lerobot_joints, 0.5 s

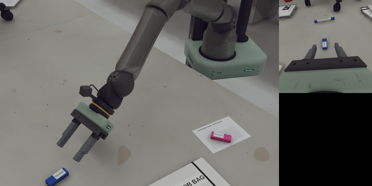R joints 57 55 18 66 86 -13 85, 602 -636 67, 51 -68 -52, -80 -60 0, 62. Torso joints 322. Base. Camera 1186 -551 693, -78 13 -61, 17 99 1
{"j1.pos": 56.6, "j2.pos": 55.4, "j3.pos": 17.9, "j4.pos": 66.4, "j5.pos": 86.1, "j6.pos": -13.4, "j7.pos": 85.0, "grip.pos": 57, "t1.pos": 322.0, "forward.pos": 0.0, "left.pos": 0.0, "turn_left.pos": 0.0}

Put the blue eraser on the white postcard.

{"j1.pos": 56.7, "j2.pos": 63.9, "j3.pos": 22.2, "j4.pos": 54.5, "j5.pos": 96.1, "j6.pos": -15.8, "j7.pos": 69.8, "grip.pos": 57, "t1.pos": 322.0, "forward.pos": -0.2, "left.pos": -0.1, "turn_left.pos": 0.0}
